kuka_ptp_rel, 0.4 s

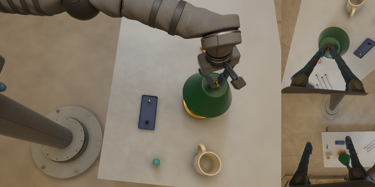R joints 131 31 -80 108 -96 135 -155, 327 -94 521, 0 0 -100, -19 98 0, 124. L joints 99 3 -121 22 -86 84 -78, 805 169 239, 28 -3 -96, -90 -35 -26, 13. Camera 601 -130 874, -6 33 -94, 99 13 -1

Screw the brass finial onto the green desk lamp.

L: PTP_REL {A1 -0.36, A2 -0.27, A3 0.69, A4 -0.94, A5 -0.28, A6 0.31, A7 -20.30}
L: GRIP(27.7)
